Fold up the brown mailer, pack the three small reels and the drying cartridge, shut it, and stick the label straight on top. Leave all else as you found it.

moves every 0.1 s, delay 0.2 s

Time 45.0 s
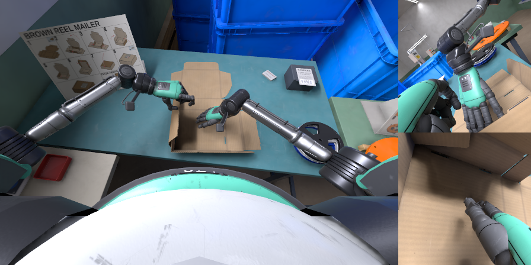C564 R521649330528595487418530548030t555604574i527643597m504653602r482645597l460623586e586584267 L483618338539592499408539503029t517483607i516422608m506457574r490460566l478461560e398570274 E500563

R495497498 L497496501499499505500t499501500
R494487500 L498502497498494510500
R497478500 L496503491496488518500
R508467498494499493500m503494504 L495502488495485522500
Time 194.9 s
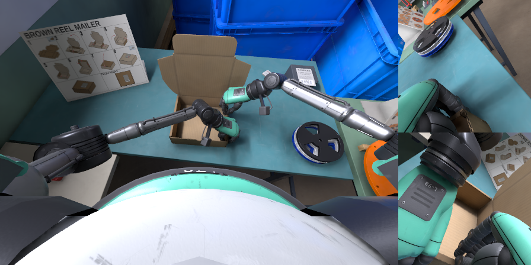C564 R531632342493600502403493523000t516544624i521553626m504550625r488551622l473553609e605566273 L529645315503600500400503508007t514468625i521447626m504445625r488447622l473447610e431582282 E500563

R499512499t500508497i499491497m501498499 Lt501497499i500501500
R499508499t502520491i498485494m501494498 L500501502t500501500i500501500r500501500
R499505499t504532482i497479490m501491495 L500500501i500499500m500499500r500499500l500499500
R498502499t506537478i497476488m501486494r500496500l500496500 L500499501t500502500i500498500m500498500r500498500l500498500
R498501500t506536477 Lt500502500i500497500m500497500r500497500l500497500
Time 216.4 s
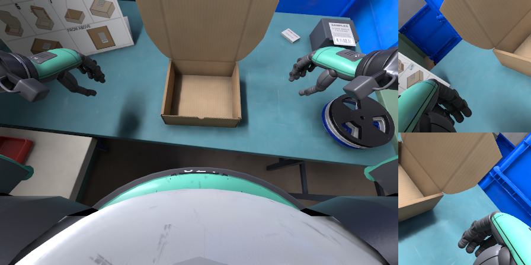C570 R569581317496599513466487593032t515524625i521570626m504570626r487570622l472572609e623499227 L428582317505599513466514407026t515474625i521432626m504433625r487433622l473430609e376497226 E500563

Rt500483502i498520502m501480482r501484490l502491498
Rt500471500i495529500m501475465r502473473l506473485
Rt500470497i495527497m502481456r502473455l507467466
Ri497517496m501492470r502487458l504477457
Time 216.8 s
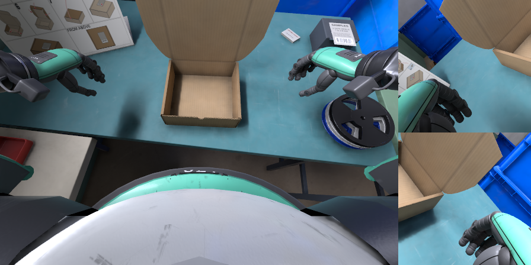C570 R569582317496599512466487593037t515518626i520578627m504562621r488566619l473571609e623499227 L428582317505599513466514407026t515474625i521432626m504433625r487433622l473430609e376497226 E500563

Rt501490498m501499487r501497473
Rm500500495l500500483
Rm500500496r500500496
Rr500500498l500501497
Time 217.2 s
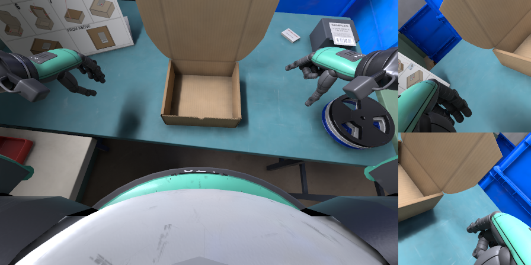C570 R569582317496599512466487593070t515489623i516605624m506543578r490540570l479538566e623499227 L428582317505599513466514407026t515474625i521432626m504433625r487433622l473430609e376497226 E500563

R500500500501499501500
R501501501502497505500
R503501501503494508500
R502500499504493509500
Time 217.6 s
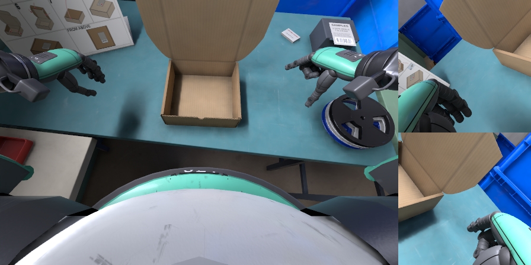C570 R569582317495599513465486593072t515488623i516606624m506543574r490540566l478539560e623499227 L428582317505599513466514407026t515474625i521432626m504433625r487433622l473430609e376497226 E500563

R501499498504494507500
R501500499502497504500
hold
hold
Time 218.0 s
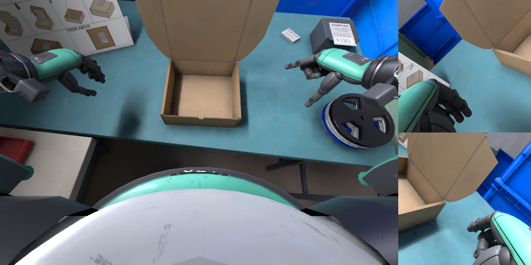C570 R569582317483597517459477588072t516488623i516606624m506543574r490540566l478539560e620492228 L428582317505599513466514407026t515474625i521432626m504433625r487433622l473430609e376497226 E500563

hold
hold
R501500500
R502501500500501499500
R504502500499502498500e501502498
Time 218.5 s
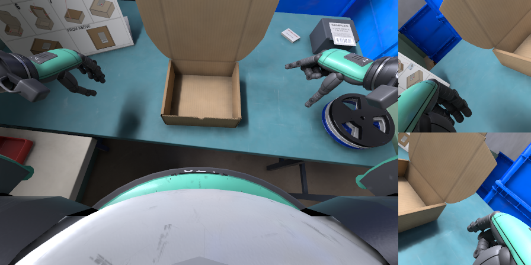C570 R569582317481597517458476588072t516488623i516606624m506543574r490540566l478539560e620491229 L428582317505599513466514407026t515474625i521432626m504433625r487433622l473430609e376497226 E500563

R505502501500502497500e499499501
R506502502500503497500e499498501
R506501504501503498500
R506499504501503498500e500500500
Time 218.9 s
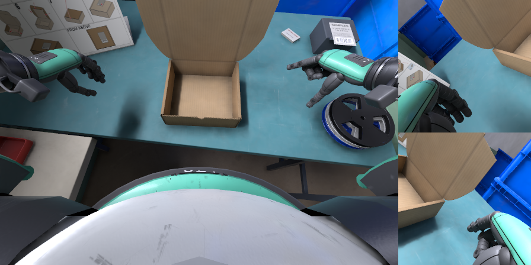C570 R570582317484597517460478589072t516488623i516606624m506543574r490540566l478539560e620492228 L428582317505599513466514407026t515474625i521432626m504433625r487433622l473430609e376497226 E500563

R505499504502503498500e499498501
R504499503502502499500e499499501
R502499502
hold
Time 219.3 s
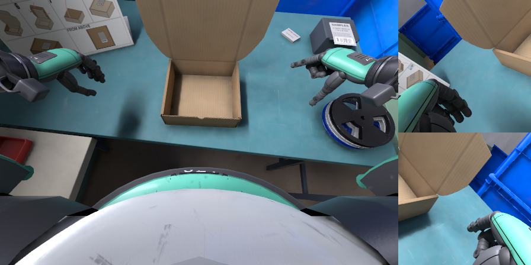C570 R573582319488597520463477590072t516488623i516606624m506543574r490540566l478539560e620491228 L428582317505599513466514407026t515474625i521432626m504433625r487433622l473430609e376497226 E500563

hold
R518502501498507499500t499507501i499497501
R535505501496514499500i499495501
R540504497495516499500
